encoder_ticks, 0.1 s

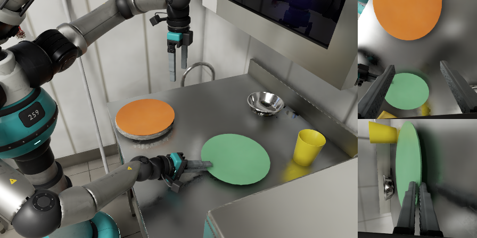R joints 65 8 -102 80 -10 -30 -2, 495 207 21, 62 68 -38, -26 -29 -92, 5. L joints 144 76 -125 105 106 -104 27, 331 363 246, 0 0 -100, 0 100 0, 80. Torso joints 253. Camera 639 -343 660, -31 72 -62, 92 40 0
2784,2136,884,2963,1936,1709,2021,5,3687,2911,624,3239,3254,864,2354,80,253

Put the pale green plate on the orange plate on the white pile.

2784,2136,885,2963,1936,1709,2021,0,3687,2911,624,3239,3254,864,2354,80,253
